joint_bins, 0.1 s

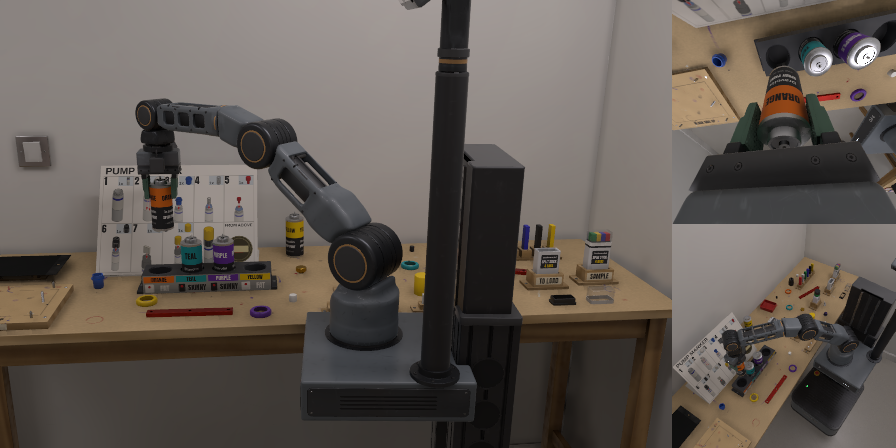R joints 35 45 46 0 90 48, 539 -332 247, 0 1 -100, -99 -12 0, 51. Torso joints 492. Base. Camera 131 1247 647, -1 -96 -29, -100 1 1

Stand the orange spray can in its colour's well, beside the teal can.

127 130 136 128 118 128 112 128 128 128 128
